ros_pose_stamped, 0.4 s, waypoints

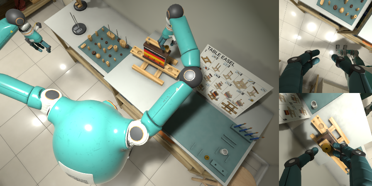R 590 -222 297, 1 1 -100, -63 78 0, 37, tips 0 -28 146, 12 26 146, -12 26 147. L 341 441 302, 0 0 -100, 0 -100 0, 30, tips 0 25 146, 12 -23 147, -12 -23 147. Base. Camera -25 -278 1102, 33 13 -93, 32 -95 -2
right_pose: {position: {x: 0.5902, y: -0.2221, z: 0.2974}, orientation: {x: -0.331, y: 0.943, z: 0.001, w: 0.007}}
right_gripper: {position: 0.0368}
right_thumb: {thumb_x: 0.0000, thumb_y: -0.0276, thumb_z: 0.1457}
right_index: {index_x: 0.0115, index_y: 0.0261, index_z: 0.1463}
right_middle: {middle_x: -0.0115, middle_y: 0.0264, middle_z: 0.1466}
left_pose: {position: {x: 0.3408, y: 0.4408, z: 0.3015}, orientation: {x: 1.000, y: -0.001, z: -0.001, w: 0.000}}
left_gripper: {position: 0.0305}
left_thumb: {thumb_x: 0.0000, thumb_y: 0.0245, thumb_z: 0.1458}
left_index: {index_x: 0.0115, index_y: -0.0230, index_z: 0.1468}
left_middle: {middle_x: -0.0115, middle_y: -0.0231, middle_z: 0.1468}
base: {forward: 0.0000, left: 0.0000, turn_left: 0.000}

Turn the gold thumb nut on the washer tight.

right_pose: {position: {x: 0.5917, y: -0.2191, z: 0.2978}, orientation: {x: -0.720, y: 0.694, z: -0.001, w: 0.004}}
right_gripper: {position: 0.0372}
right_thumb: {thumb_x: 0.0000, thumb_y: -0.0279, thumb_z: 0.1456}
right_index: {index_x: 0.0115, index_y: 0.0268, index_z: 0.1462}
right_middle: {middle_x: -0.0115, middle_y: 0.0271, middle_z: 0.1465}
left_pose: {position: {x: 0.3408, y: 0.4409, z: 0.3017}, orientation: {x: 1.000, y: -0.001, z: -0.001, w: 0.000}}
left_gripper: {position: 0.0303}
left_thumb: {thumb_x: 0.0000, thumb_y: 0.0251, thumb_z: 0.1461}
left_index: {index_x: 0.0115, index_y: -0.0228, index_z: 0.1470}
left_middle: {middle_x: -0.0115, middle_y: -0.0228, middle_z: 0.1470}
